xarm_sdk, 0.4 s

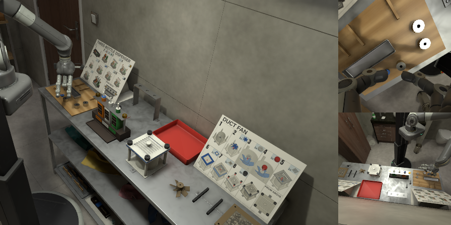R 568 -41 97, -1 0 -100, -98 -22 1, 27, tips 0 -26 158, 30 124 157, 0 24 160, -30 125 156. Base. Camera -779 -708 978, 82 2 -57, 11 -99 13
arm.set_servo_cartesian([568.5, -41.3, 96.8, 179.7, 0.1, -77.6])
arm.set_gripper_position(150)
arm.move_thumb(0.0, -26.0, 157.9)
arm.move_index(30.3, 124.2, 156.6)
arm.move_middle(0.0, 24.2, 160.3)
arm.move_ring(-30.3, 125.0, 156.5)
base.move(0.0, 0.0, 0.0)

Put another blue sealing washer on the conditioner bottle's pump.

arm.set_servo_cartesian([608.1, 33.5, 56.5, 179.9, 0.1, -75.8])
arm.set_gripper_position(152)
arm.move_thumb(0.0, -25.9, 157.9)
arm.move_index(30.3, 124.3, 156.5)
arm.move_middle(0.0, 24.5, 159.8)
arm.move_ring(-30.3, 124.2, 156.4)
base.move(0.0, -0.1, 0.0)
